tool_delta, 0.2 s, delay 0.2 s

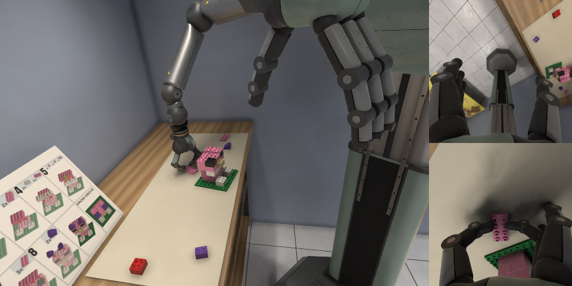R -170 538 835, 1 100 1, 75 -2 66, 17, tips 0 -20 129, 23 80 144, 0 15 131, -23 80 144. L 91 103 263, 0 100 0, -61 0 79, 126, tips 0 76 145, 23 -74 147, 0 -74 147, -23 -74 147. Base. Camera 555, -5 46 88, 99 11 0

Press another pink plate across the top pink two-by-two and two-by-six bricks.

R501501499501500500506t500496500i500500500m500504500r500500500 L500500500500500500500 B500500500
